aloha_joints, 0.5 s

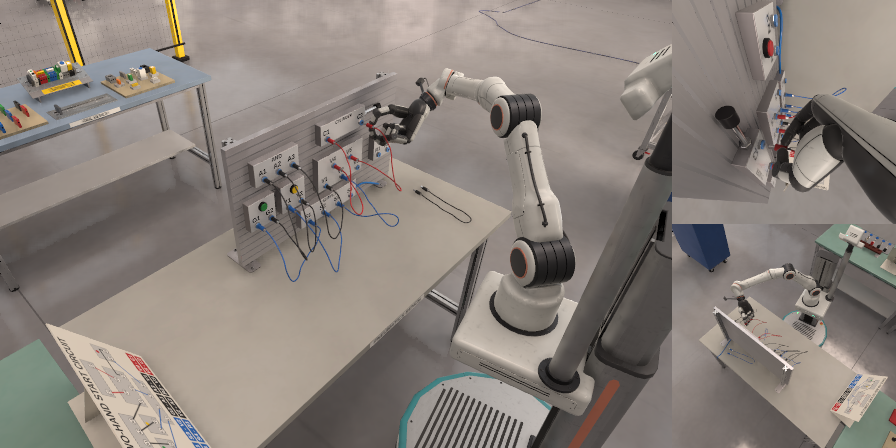R joints 48 40 67 21 107 48, 691 -305 354, 71 71 5, -8 15 -99, 0, tips 25 51 155, 26 78 157, 9 64 89, -14 61 79, -31 59 72. Torso joints 531. Base. Camera 43 970 1093, 40 -67 -63, -85 -52 1
[0.834, 0.700, 1.173, 0.371, 1.865, 0.831, 0.00, 0.025, 0.051, 0.155, 0.026, 0.078, 0.157, 0.009, 0.064, 0.089, -0.014, 0.061, 0.079, -0.031, 0.059, 0.072, 0.531, 0.000, 0.000, 0.000]

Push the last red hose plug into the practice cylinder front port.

[0.830, 0.711, 1.154, 0.371, 1.866, 0.838, 0.00, 0.026, 0.057, 0.152, 0.027, 0.072, 0.155, 0.009, 0.064, 0.089, -0.015, 0.061, 0.079, -0.030, 0.059, 0.073, 0.531, 0.000, 0.000, 0.000]
